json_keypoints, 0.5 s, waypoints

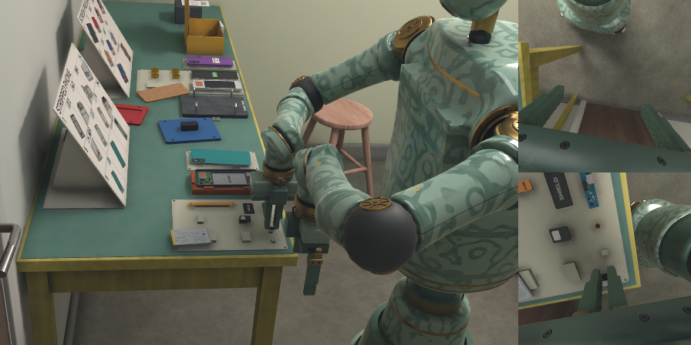R 358 -119 42, 0 -1 -100, -100 -4 0, 9. L 335 126 118, 0 1 -100, 0 100 1, 110. Base. Camera 581 1031 859, -14 -85 -51, -99 10 9
{"right": {"points": [357.5, -118.4, 162.5, 372.5, -118.6, 42.5, 343.2, -119.7, 42.4]}, "left": {"points": [335.5, 125.5, 238.1, 335.3, 191.2, 118.5, 335.4, 61.2, 117.7]}, "base": [0.0, 0.0, 0.000]}

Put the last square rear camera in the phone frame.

{"right": {"points": [438.8, -255.4, 172.5, 467.1, -264.3, 55.3, 438.5, -265.6, 52.0]}, "left": {"points": [335.5, 125.1, 238.1, 335.4, 190.9, 118.6, 335.5, 60.9, 117.7]}, "base": [0.1, -0.1, 0.000]}
